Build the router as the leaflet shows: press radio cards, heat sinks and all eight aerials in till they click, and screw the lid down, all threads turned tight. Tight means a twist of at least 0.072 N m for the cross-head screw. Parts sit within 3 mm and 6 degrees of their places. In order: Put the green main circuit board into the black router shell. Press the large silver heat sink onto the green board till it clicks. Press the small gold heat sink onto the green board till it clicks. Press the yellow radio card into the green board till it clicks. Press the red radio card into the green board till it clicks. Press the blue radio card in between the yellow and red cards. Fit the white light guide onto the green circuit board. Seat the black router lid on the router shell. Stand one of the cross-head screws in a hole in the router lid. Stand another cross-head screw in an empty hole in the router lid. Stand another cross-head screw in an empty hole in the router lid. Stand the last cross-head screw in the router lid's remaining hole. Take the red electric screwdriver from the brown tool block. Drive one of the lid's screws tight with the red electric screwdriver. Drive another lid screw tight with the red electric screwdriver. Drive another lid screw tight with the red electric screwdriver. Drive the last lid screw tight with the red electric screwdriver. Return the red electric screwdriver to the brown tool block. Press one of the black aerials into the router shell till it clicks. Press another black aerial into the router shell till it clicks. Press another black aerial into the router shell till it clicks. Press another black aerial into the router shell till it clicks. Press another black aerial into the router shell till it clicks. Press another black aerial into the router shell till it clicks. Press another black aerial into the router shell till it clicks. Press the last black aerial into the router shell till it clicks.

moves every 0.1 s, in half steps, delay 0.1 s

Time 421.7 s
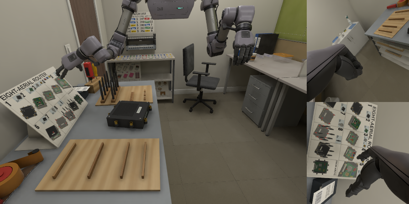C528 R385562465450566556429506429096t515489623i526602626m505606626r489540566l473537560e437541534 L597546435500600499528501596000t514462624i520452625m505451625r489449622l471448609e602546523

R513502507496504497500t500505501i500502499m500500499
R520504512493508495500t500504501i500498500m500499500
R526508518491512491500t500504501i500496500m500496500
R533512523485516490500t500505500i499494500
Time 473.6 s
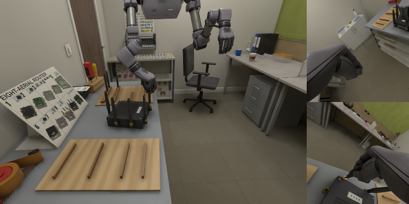C528 R494587452503600500599497484005t515537623i521556625m505556625r488542556l472540552e468531532 L603546499500600499510501599000t514461624i521452625m505451625r489449622l471448609e593546586

R503526501
R503526501
R500524500
R499520503
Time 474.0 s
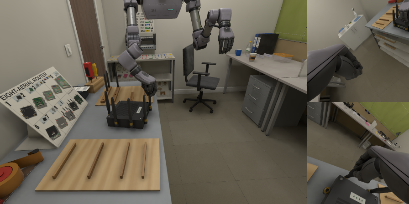C528 R495593452503600500599497484005t515537623i521556625m505556625r488542556l472540552e468531531 L603546499500600499510501599000t514461624i521452625m505451625r489449622l471448609e593546586

R497518505
R497522509
R496526514
R496524514
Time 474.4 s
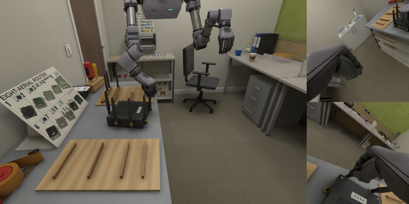C528 R495594452504600499599496484004t515537623i521556625m505557625r488542556l472540552e468531532 L603546498500600499510501599000t514461624i521452625m505451625r489449622l471448609e593546586

hold
R496524512 Li500498500
hold
R496522512
R497512505
R500502500t503524489i499486494m500488494r500501499
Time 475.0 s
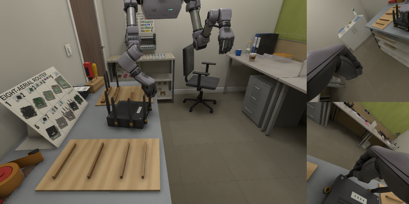C528 R494593452504600499599496484004t515537623i521556625m505557625r488542556l472540552e468531532 L602546498500600499510501599000t514461624i521452625m505451625r489449622l471448609e593546586

R502500499t501509497i500495498m500496498r500501500
Rt500500499i500501500m500501500r500499500
Rt500500499r500499501
Rt500500499i500501500m500501500
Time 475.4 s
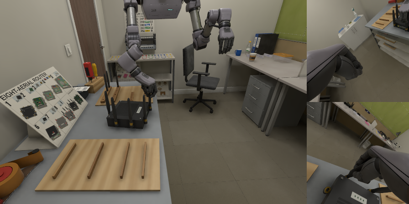C528 R495593452503600500599497484008t515535623i521558625m505558625r488542556l472540552e468531531 L603546499500600499510501599000t514461624i521452625m505451625r489449622l471448609e593546586

Rt500501500i500501500m500501500
Rt500498500i500503500m500503500
Rt500495501i501507500m500506500r500499502l500499502
Rt500493501i501506500r500499505l500499504
Rt500496501r500499505l500499505
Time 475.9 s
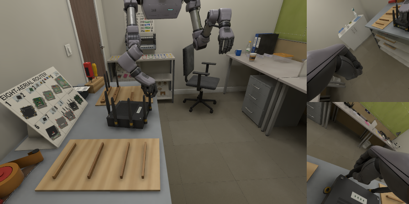C528 R495593452503600500599497484016t515531624i522563625m505562625r488541558l473539553e468531531 L603546499500600499510501599000t514461624i521452625m505451625r489449622l471448609e593546586

R499496498r500499506l500499505
R500478500r500499505l500499504
R500458500
R500448500r500500502
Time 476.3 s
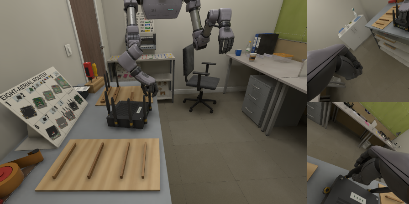C528 R495590452503600500599497484021t515528624i522565625m505564625r489540565l473538558e468532532 L603546499500600499510501599000t514461624i521452625m505451625r489449622l471448609e593546586

R500440500503502501500t500499500i500501500m500502500
R497434503503506501500
R492434509500512500500t500498500i500502500m500502500
R474432523500536500500t500496500i500504500m500504500
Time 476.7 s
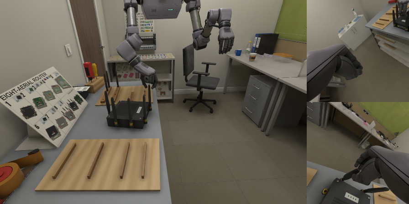C528 R494576453503600500598497481023t515528624i522566625m505566625r489540566l473538559e468533535 L603546499500600499510501599000t514461624i521452625m505451625r489449622l471448609e593546586

R457430542500560500500
R441448564502576499500
R432470573502584499500
R423490580503586501500
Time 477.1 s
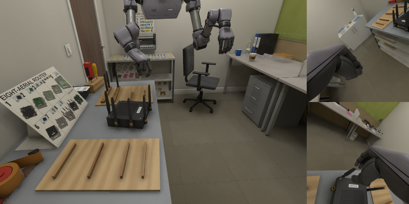C528 R484563463502600499579497438031t515524624i522570625m505570625r489540566l473538559e461544555 L603546499500600499510501599000t514461624i521452625m505451625r489449622l471448609e593546586

R419508588503586501500
R420522590501584502500
R423530591501582502500
R425536592501582502500
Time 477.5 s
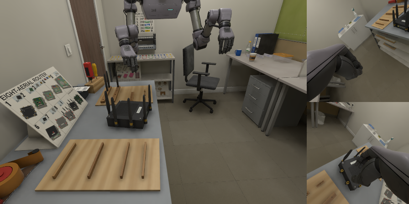C528 R467565482501600498525498403031t515524624i522570625m505570625r489540566l473538559e459550583 L603546499500600499510501599000t514461624i521452625m505451625r489449622l471448609e593546586

R428538593503582501500
R431536597503582501500
R430530599501584504500
R436522599501586504500
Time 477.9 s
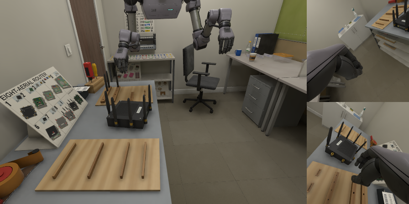C528 R451572503501600499464499407031t515524624i523570625m505570625r489540566l473538559e461547607 L603546499500600499510501599000t514461624i521452625m505451625r489449622l471448609e593546586

R442514597503586501500
R445506596503586501500
R445500596503586501500
R450498590503582501500
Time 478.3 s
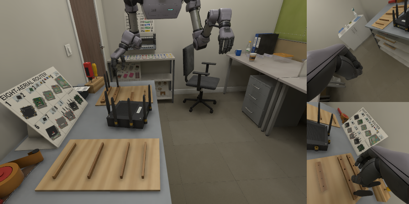C528 R438574524501600499414500448031t515524624i523570625m505570625r489540566l473538559e462543619 L603546499500600499510501599000t514461624i521452625m505451625r489449622l471448609e593546586

R456500582503572501500
R466512562503550501500
R476520542503530501500
R487514519
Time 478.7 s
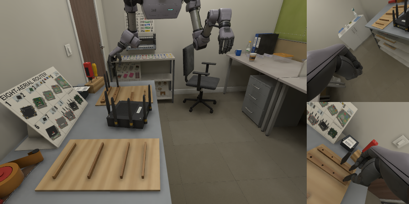C528 R429575540500600499400500491031t515524624i522570625m505570625r489540566l473538559e455541624 L602546499500600499510501599000t514461624i521452625m505451625r489449622l471448609e593546586

R496506506
hold
R500502500502500499500 Li500498500
R500500500
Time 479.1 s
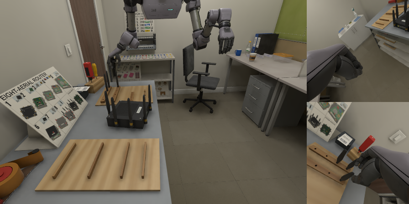C528 R428576542500600499400500494031t515524624i522570625m505570625r489540566l473538559e454540624 L603546499500600499510501599000t514461624i521452625m505451625r489449622l471448609e593546586

hold
hold
hold
R502518499
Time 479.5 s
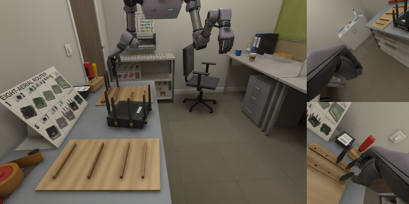C528 R428576542500600500400500494031t515524624i523570625m505570625r489540566l473538559e454540624 L603546499500600499510501599000t514461624i521452625m505451625r489449622l471448609e593546586

R502536499500502500500t500502500i500499500m500499500
R501552502t501504500i500498500
R500562500t501509498i500496499m500497499r500501498l500500499
R500566500t500502500i500498500m500498500r500501500l500500501
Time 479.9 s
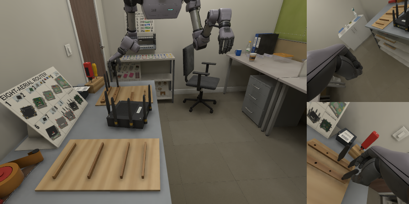C528 R429587542500600500400500495025t515528624i522568625m505568625r489540566l473538559e455540625 L603546499500600499510501599000t514461624i521452625m505451625r489449622l471448609e593546586

R500564500t500503500i500498500l500500501
R500548500t501509498i500495499m500496499r500500499l500500499
R500532500t500500501i500498500m500499500r500499500l500500501
R500516500t500501501i500496501m500496501l500500501
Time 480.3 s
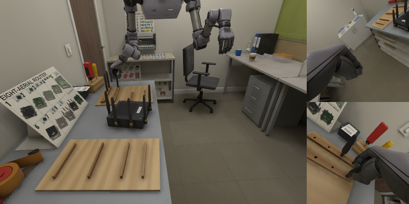C528 R429598542500600500400500495015t516535623i522563624m505565624r489540565l473538559e455540624 L603546499500600499510501599000t514461624i521452625m505451625r489449622l471448609e593546586

Rt499499501i500498501l500500501
R500500500t500503500i500495500m500496500r500500501
Rt500505500i499493500m500495500
Rm500495500
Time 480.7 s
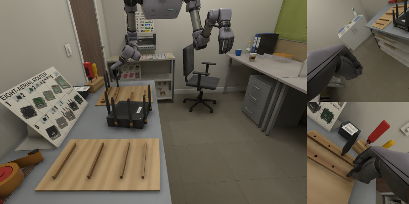C528 R429599542500600500400500495011t515534624i522559626m505561625r489540566l473538560e455540624 L603546499500600499510501599000t514461624i521452625m505451625r489449622l471448609e593546586

Rt500504500i499494500m500495500
Rt500499500i500499499m500494500
Rt501514495i499491497m500494497r500500499l500500499
Rt503528488i499486494m500490494r500500497l500500497
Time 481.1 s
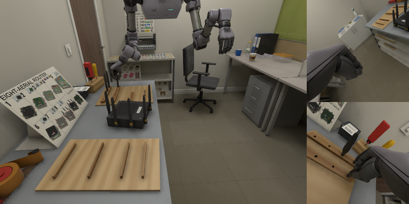C528 R429599542500600500400500495007t515534625i521556626m505556626r489540566l473538560e455540624 L603546499500600499510501599000t514461624i521452625m505451625r489449622l471448609e593546586

R500498500t505538481i498481492m500486491
R500484500t505536482i498480491r500500497
R500470500m500485492r500500497l500500498
R500466500l500500498
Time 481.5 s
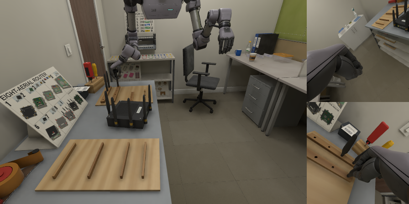C528 R429595542500600500400500495005t514537624i521556626m505557625r489540562l473538557e455540625 L603546499500600499510501599000t514461624i521452625m505451625r489449622l471448609e593546586

R500470500r500500497l500500498
R500482500r500500497l500500498
hold
Rr500501497l500501498
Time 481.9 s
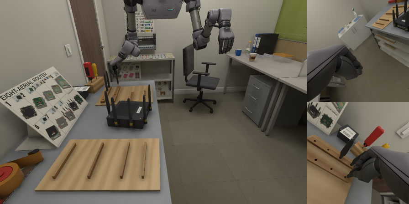C528 R429591542500600500400500495005t514537624i521556626m505557625r489540559l473538554e455540625 L603546499500600499510501599000t514461624i521452625m505451625r489449622l471448609e593546586

hold
R501500496
R504496475t506535482r500501499l500501498
R511492450500502500500
R517490417501506502500
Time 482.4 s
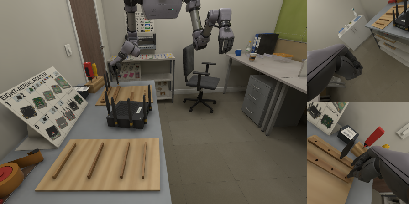C528 R429591538500600500400500495005t514537624i521556626m505557625r488541556l473539552e456543619 L603546499500600499510501599000t514461624i521452625m505451625r489449622l471448609e593546586

R521492390501512502500r500501499l500501499
R519492378498514501500
R515490373498516501500
R515490373498514501500
